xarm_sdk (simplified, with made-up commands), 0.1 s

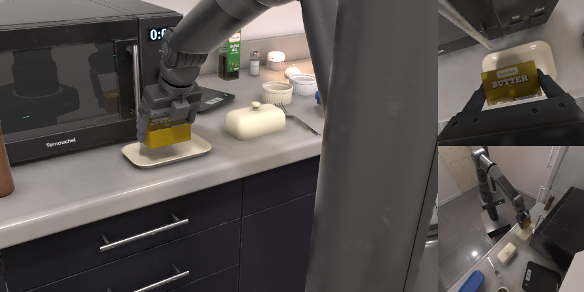R 705 191 69, 41 16 -90, 37 -93 0, 98. Camera -252 258 471, 89 -17 -42, -18 -98 2
arm.set_servo_cartesian([704.9, 191.0, 69.2, -180.0, -26.0, 21.7])
arm.set_gripper_position(757)

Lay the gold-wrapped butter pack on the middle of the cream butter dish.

arm.set_servo_cartesian([713.2, 177.2, 68.9, -180.1, -26.1, 21.7])
arm.set_gripper_position(745)
